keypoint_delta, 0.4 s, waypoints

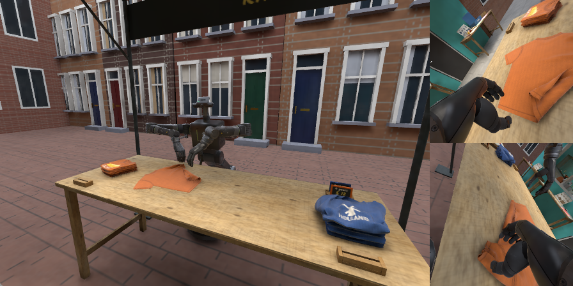R -268 479 1503, 0 100 -1, 53 -1 -85, 55, tips 14 12 124, 21 82 125, 4 82 125, -12 82 122, -28 85 109. L -121 402 1180, 0 100 0, 93 0 38, 48, tips 15 -16 124, 21 -78 125, 4 -78 125, -12 -79 121, -27 -81 109. Base. Camera 545, 0 22 98, 100 0 0

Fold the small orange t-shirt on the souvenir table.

R502485480513504510488497472t501494500i500505500m500505500r500505500l500504500 L508500498490499508508500493t500501500i500500500m500500500r500500500l500500500 B500500499
